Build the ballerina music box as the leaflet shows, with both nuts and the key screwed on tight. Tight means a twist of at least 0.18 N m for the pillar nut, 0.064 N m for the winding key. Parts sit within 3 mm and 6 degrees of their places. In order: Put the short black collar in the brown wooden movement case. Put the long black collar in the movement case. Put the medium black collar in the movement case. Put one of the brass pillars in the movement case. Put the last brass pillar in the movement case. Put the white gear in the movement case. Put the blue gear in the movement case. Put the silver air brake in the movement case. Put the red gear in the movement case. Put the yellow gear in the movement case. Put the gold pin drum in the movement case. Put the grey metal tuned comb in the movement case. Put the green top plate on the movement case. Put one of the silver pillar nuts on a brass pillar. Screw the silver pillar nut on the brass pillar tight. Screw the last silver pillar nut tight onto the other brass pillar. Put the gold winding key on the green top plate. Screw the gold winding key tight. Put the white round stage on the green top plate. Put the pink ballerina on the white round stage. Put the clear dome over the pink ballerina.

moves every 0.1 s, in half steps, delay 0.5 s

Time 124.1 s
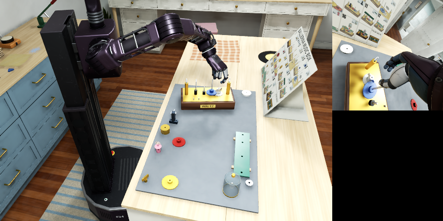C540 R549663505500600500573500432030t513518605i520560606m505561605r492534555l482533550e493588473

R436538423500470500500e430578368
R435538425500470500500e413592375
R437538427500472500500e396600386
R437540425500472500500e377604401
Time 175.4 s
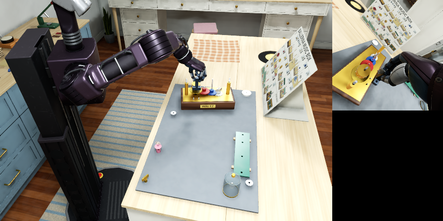C540 R526662500500600500600500497009t512529604i520550605m506550605r491535547l482535543e485590443

hold
hold
hold
hold
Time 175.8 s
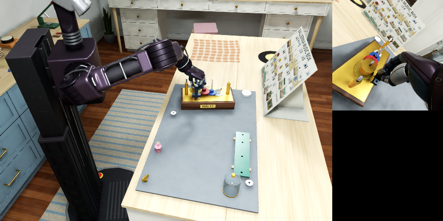C540 R526669500500600500600500497009t512529604i520550605m506550605r491535547l482535543e488596443

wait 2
R496504506500500498500
R496506506502500496500
R496510504
R498512502
R498514502
R496512504
R496512504
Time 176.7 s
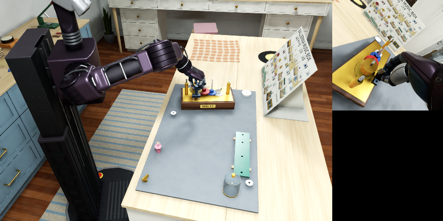C540 R526670501501600501600499497009t512529604i520550605m506550605r491535547l482535543e488597443

R496514502
R498512502
hold
hold
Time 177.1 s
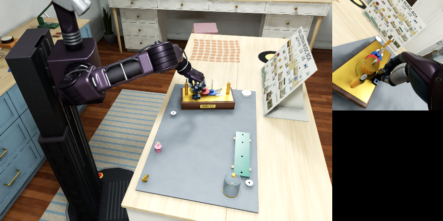C540 R526672501502600501600498497009t512529604i520550605m506550605r491535547l482535543e489598443

R496502502
Rt501510497i499495498m499495498r500501500
Rt500502500i500499500m500499500r500501500
Rt500498500i500501500m500501500r500499500
